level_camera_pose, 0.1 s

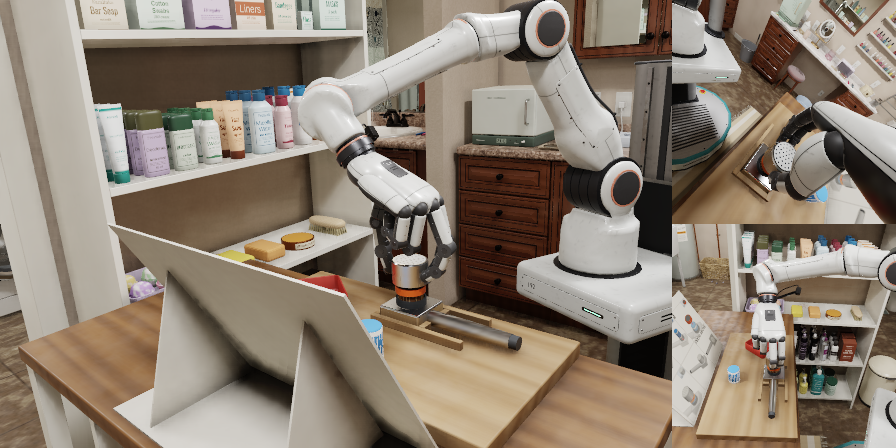R 101 324 841, -1 100 0, 83 0 -56, 50, tips 20 30 176, 34 101 178, 9 101 178, -15 61 79, -31 60 72. Base. Camera 446, -2 28 96, 100 6 0
R525581460499600500583500444050t500500500i500500500m500500500r500500500l500500500 B500500500

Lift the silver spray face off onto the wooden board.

R526577453500600500578500438035t502527493i498486497m500486496l501500500
